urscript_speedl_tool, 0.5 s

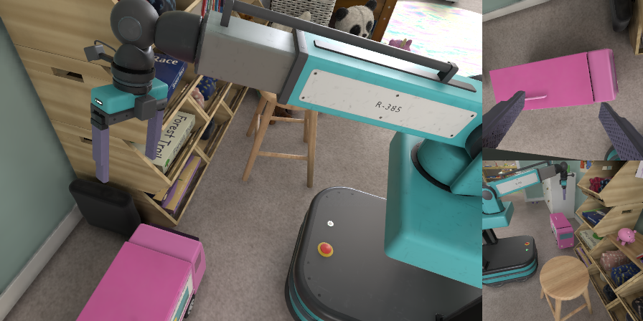R -191 484 429, -17 96 -21, 57 27 78, 107. Camera 1157, 5 73 68, 100 -7 0

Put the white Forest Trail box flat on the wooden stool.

speedl(in_tool([0.045, 0.225, 0.011, 0.32, 0.08, 0.33]), a=5)
rq_move(42)
